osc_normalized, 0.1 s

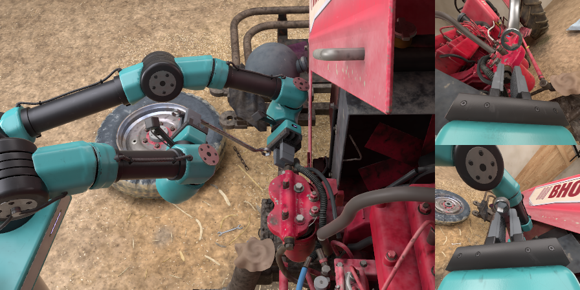R 549 256 1094, -8 100 -2, 64 7 76, 12. L 766 307 906, 9 -100 0, -57 -5 -82, 16. Camera 836 -598 1972, -18 65 -74, 98 17 -9

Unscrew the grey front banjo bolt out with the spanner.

[0.000, 0.000, 0.000, 0.000, 0.000, 0.000, 1.00, 0.008, 0.002, 0.008, -0.026, 0.216, 0.001, 1.00]
